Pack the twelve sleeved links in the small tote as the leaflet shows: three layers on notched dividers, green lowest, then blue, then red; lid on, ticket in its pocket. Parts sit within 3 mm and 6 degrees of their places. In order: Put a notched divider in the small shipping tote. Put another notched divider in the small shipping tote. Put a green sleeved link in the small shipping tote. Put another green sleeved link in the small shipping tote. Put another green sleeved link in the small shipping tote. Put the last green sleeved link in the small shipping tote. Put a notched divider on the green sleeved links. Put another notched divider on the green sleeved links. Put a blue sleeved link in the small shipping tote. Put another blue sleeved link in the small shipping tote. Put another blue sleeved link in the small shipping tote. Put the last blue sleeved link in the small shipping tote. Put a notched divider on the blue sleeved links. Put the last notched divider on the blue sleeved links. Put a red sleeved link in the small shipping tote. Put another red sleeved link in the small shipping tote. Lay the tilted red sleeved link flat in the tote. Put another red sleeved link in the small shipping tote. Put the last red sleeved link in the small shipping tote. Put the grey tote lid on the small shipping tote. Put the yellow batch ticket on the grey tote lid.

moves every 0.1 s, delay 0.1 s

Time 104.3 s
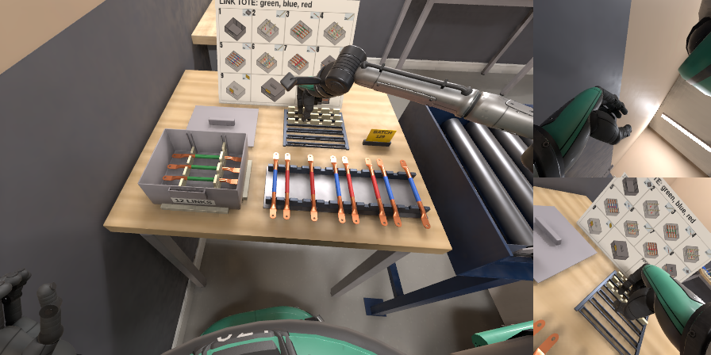C554 R527601383498600507483493598004t515533624i516561626m507543574r490540566l479539559e596546299 L432570261532438572589546500021t515471624i521436626m504435625r488435622l472433610e436570160 E490549

R525513520500516500500
R520511516501513500500
R514510511501509500500
R509509507500506499500
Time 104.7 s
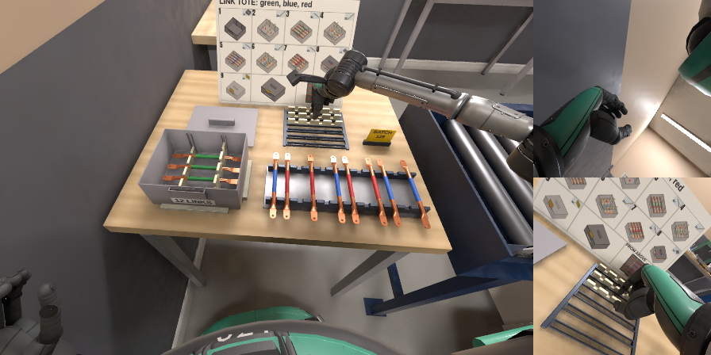C554 R535606390499600508502492600004t515533624i516561626m507543574r490540566l479539559e594548300 L432570261532438572589546500021t515471624i521436626m504435625r488435622l472433610e436570159 E490549

R504507504500503499500
hold
hold
hold
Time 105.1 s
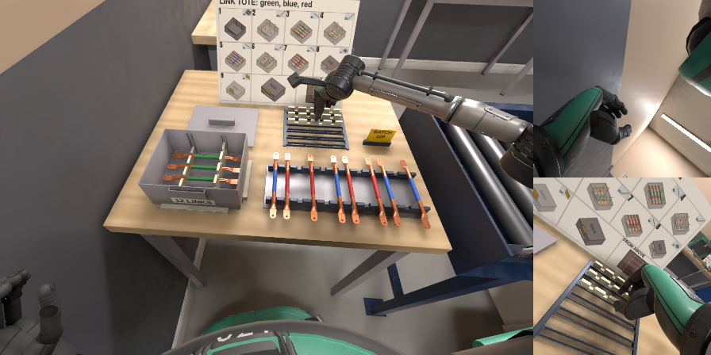C554 R536608391500600508505492600004t515533624i516561626m507543574r490540566l479539559e593549300 L432570261532438572589546500021t515471624i521436626m504435625r488435622l472433610e436570159 E490549

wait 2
R501504501
R501509501500500501500
R501514501
R500514501
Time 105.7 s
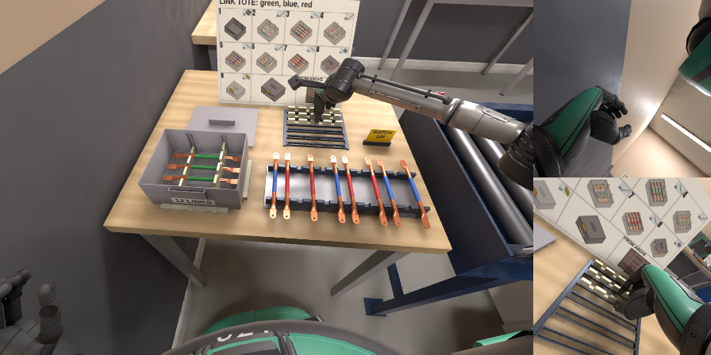C554 R537611391499600508505492600004t515533624i516561626m507543574r490540566l479539559e593550300 L432570261532438572589546500021t515471624i521436626m504435625r488435622l472433610e436570160 E490549

R500511501
R500506501
hold
R500501500
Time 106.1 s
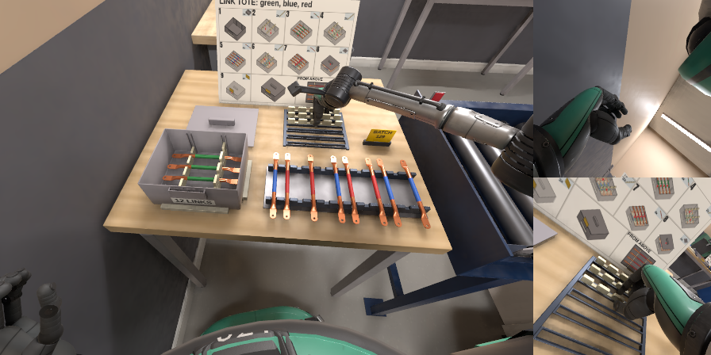C554 R537614392499600508505492600004t515533624i516561626m507543574r490540566l479539559e592551300 L432570261532438572589546500021t515471624i521436626m504435625r488435622l472433610e436570159 E490549

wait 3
Rt500505500i500495500
hold
Rt500505500i500494500
Rt500505500i501494500
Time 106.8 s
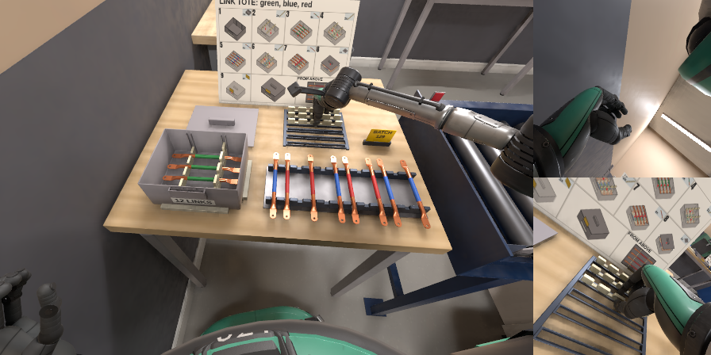C554 R537614392499600508505492600000t515537624i516557626m507543574r490540566l479539559e592551300 L432570261532438572589546500021t515471624i521436626m504435625r488435622l472433610e436570159 E490549

Rt500505500i501494500
Rt501503499i501495498
Rt501507497i501492496m500500497r500500498l500501498
Rt501511495i501491495r500500497l501500497
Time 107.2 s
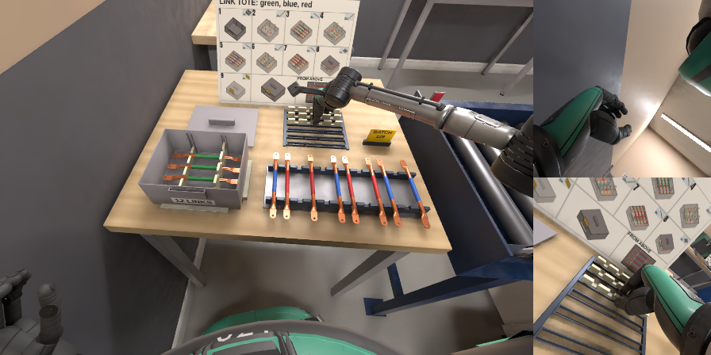C554 R537614392499600508505492600000t515537625i516554626m506543574r490540566l479539559e592551300 L432570261532438572589546500021t515471624i521436626m504435625r488435622l472433610e436570160 E490549

R500497499i501492496m500500497l501501497e501495501
R500491499t501513496i502488496m500500497r500500497l501501497
R500488500m500500497r500500497
hold
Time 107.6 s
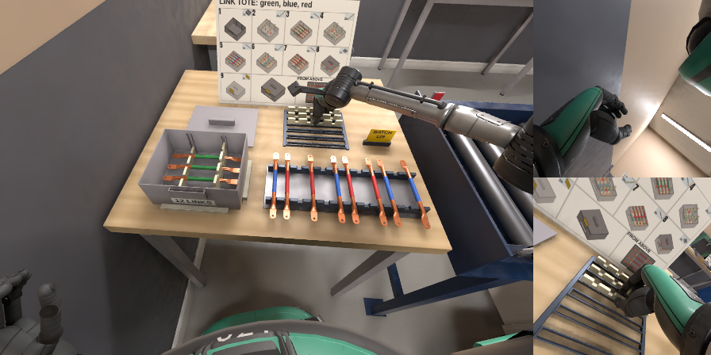C554 R537612391499600508505492600000t515539624i516555626m507543570r490540562l479540556e592549300 L432570261532438572589546500021t515471624i521436626m504435625r488435622l472433610e436570159 E490549

Rm500500497r500500497l500500498
hold
Rm500500497r500501497l500500498
Rl501499500
Rm500500498
Rr500500499
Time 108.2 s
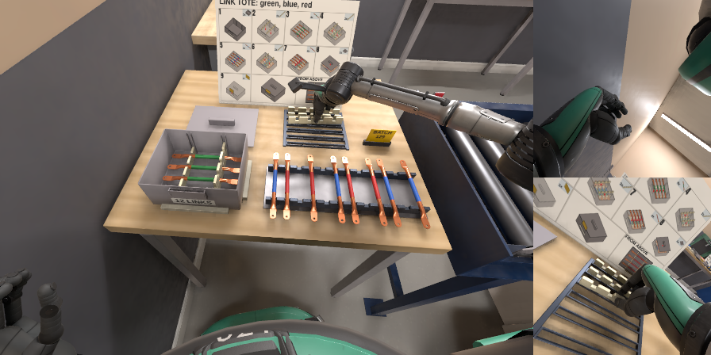C554 R537611391499600508505492600000t515539624i516555626m507543565r490541558l479539553e592549300 L432570261532438572589546500021t515471624i521436626m504435625r488435622l472433610e436570160 E490549

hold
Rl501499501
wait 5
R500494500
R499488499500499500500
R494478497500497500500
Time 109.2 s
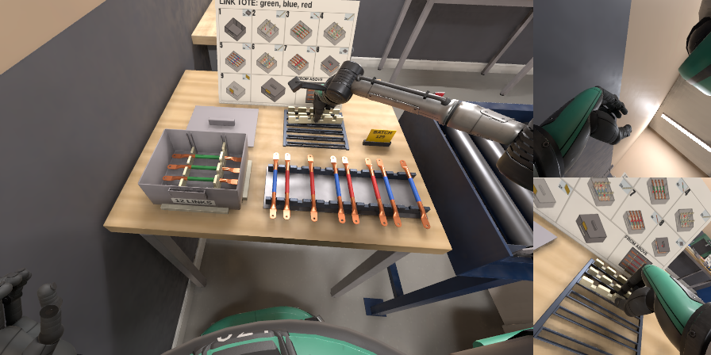C554 R537609391499600508504492600000t515539624i516555626m507543565r490541558l479538554e593549300 L432570261532438572589546500021t515471624i521436626m504435625r488435622l472433610e436570160 E490549

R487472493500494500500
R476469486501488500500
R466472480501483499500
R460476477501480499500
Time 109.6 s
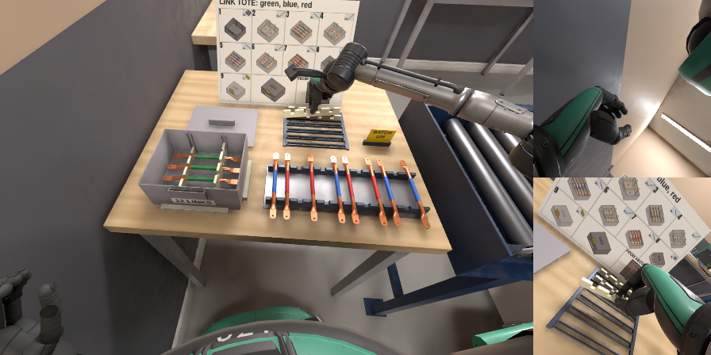C554 R528598386498600509490491599000t515541624i517551625m507543565r490541558l479538554e594546300 L432570261532438572589546500021t515471624i521436626m504435625r488435622l472433610e436570160 E490549

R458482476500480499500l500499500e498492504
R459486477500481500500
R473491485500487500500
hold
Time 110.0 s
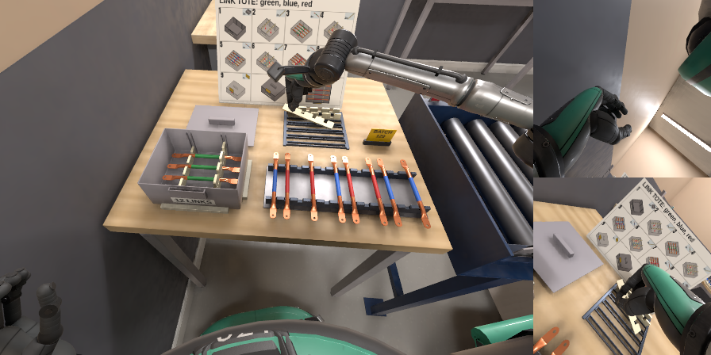C554 R514592378497600509467491594000t515541624i517551625m507543565r490541558l479537554e594543301 L432570261532438572589546500021t515471624i521436626m504435625r488435622l472433610e436569159 E490549

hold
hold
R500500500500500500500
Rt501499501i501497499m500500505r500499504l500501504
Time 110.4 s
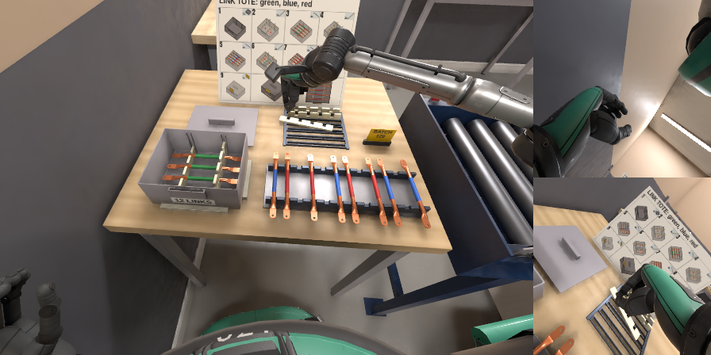C554 R513592377497600509465491593000t515541624i517551625m507543565r490541557l479537554e593543302 L432570261532438572589546500021t515471624i521436626m504435625r488435622l472433610e436569159 E490549

R500496500t500491501i499510501r500499509
R503491502500501500500t500491500m500500506
R511492509500505500500m500500506r499501504
R521498517499510500500t500497500i499504500r500501501l500500501
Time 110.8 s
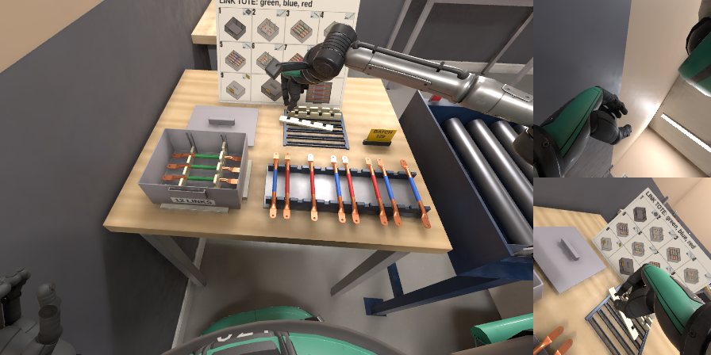C554 R514589379497600509467491594003t515533624i516560626m507543572r490540566l479538558e593542302 L432570261532438572589546500021t515471624i521436626m504435625r488435622l472433610e436569159 E490549

R530509525499515501500
R535518530499517501500l500501501
R537526531499518500500
R535528529500517500500l500501501
